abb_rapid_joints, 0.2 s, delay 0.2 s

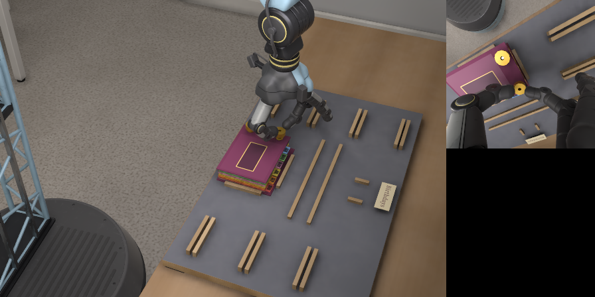R joints -13 71 -7 98 32 13 -74, 676 89 77, 1 1 -100, 60 80 1, 17, tips 0 -23 158, 30 110 167, 0 17 160, -30 111 168. Torso joints 851. Camera 867 -978 1002, -21 71 -67, 96 28 -1
MoveAbsJ [-13.2,70.8,-6.5,97.9,32.4,12.7,-74.1], vmax, fine, tool0;
g_MoveTo 16.8;
Set_thumb [0.0,-22.7,157.8];
Set_index [30.3,110.3,167.3];
Set_middle [0.0,17.4,159.9];
Set_ring [-30.3,110.7,167.7];
Set_torso [851.2];

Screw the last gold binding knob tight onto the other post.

MoveAbsJ [-18.8,71.8,-13.4,97.9,53.1,16.5,-39.3], vmax, fine, tool0;
g_MoveTo 13.4;
Set_thumb [0.0,-21.2,157.1];
Set_index [30.3,110.9,166.9];
Set_middle [0.0,16.0,159.0];
Set_ring [-30.3,110.6,167.8];
